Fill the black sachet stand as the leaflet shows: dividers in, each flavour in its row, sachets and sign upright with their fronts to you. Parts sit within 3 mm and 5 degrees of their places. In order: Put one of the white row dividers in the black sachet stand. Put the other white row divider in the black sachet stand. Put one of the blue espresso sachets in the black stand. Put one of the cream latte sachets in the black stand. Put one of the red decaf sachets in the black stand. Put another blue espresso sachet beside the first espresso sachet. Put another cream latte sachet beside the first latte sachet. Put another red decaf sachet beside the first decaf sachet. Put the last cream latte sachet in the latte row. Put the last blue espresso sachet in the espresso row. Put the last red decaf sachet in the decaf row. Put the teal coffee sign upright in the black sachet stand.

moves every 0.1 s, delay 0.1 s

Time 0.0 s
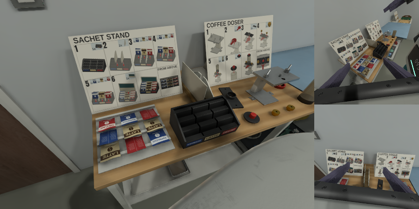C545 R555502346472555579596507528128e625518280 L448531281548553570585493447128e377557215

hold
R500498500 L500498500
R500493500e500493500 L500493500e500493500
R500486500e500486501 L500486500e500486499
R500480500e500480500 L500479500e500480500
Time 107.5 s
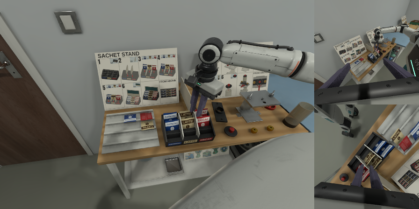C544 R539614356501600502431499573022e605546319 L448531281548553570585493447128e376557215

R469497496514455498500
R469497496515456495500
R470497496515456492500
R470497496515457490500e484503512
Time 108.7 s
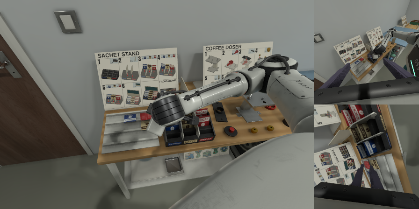C545 R498614351491577563467558425022e576554335 L448531281548553570585493447128e376556215

R479532498513477481500e465512504
R485533500509484487500
R491529502505491492500
R496521502502496496500
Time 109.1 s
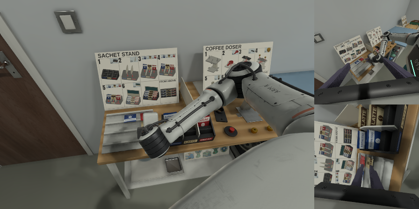C545 R490628351489567573506574433022e561559337 L448531281548553570585493447128e377556215

R499513502
R500506501
hold
hold
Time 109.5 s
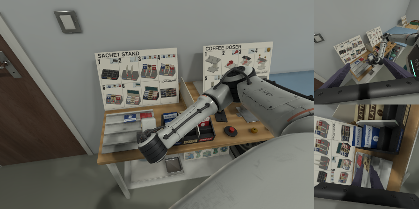C545 R489633351489567574509574434022e558562336 L448531281548553570585493447128e376556215

R500503500
R500506501
R499511502
R499515504
R498512507
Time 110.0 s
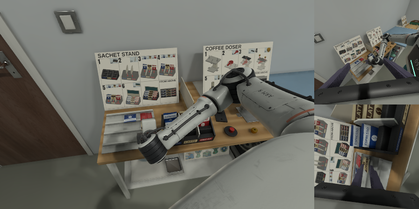C544 R489636352489567574509574434022e558564336 L448531281548553570585493447128e376556215

R498506509
R498500508
R499495509
R499492509
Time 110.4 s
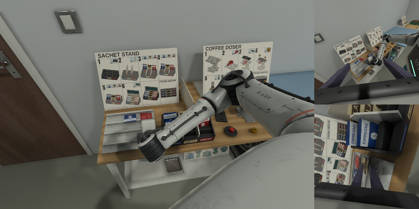C545 R489639355489567574509574434022e558565335 L448531281548553570585493447128e376556215

R499490509
R499492509
R499496507e499493502
R499498504e499494502
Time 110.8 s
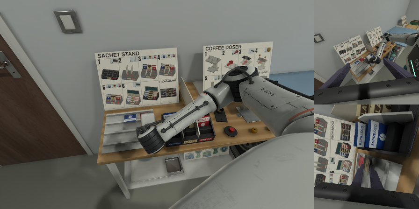C544 R488636359489567573509574434022e560562336 L448531281548553570585493447128e376556215

Re499499500
hold
R500501500500500500484
hold
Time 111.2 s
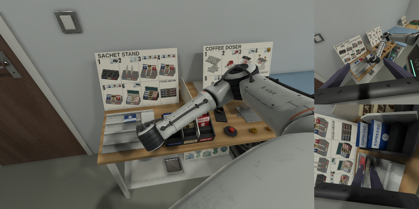C544 R488635360489567573509574434022e560561336 L448531281548553570585493447128e376557215

R500500500
hold
hold
R500500500500500500497
